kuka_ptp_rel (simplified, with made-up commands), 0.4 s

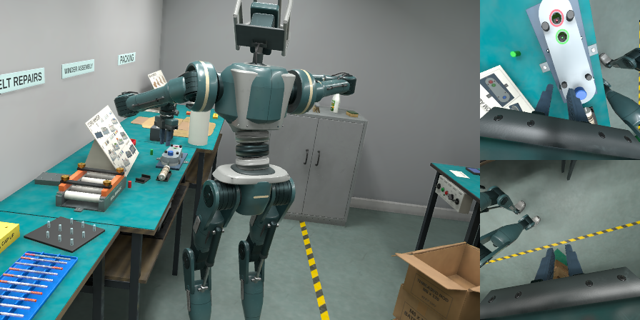R joints 114 76 -112 129 -85 88 -8, 339 -299 245, 0 0 -100, 87 -50 0, 22. L joints 58 43 -70 98 -113 91 -9, 460 209 100, -1 0 -100, -86 -50 0, 28. Torso joints 457. Base. Camera -1367 730 644, 85 -43 -30, -42 -90 12

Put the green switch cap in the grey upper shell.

L: PTP_REL {A1 4.12, A2 -9.16, A3 -0.79, A4 -25.55, A5 0.21, A6 -4.75, A7 -20.35}
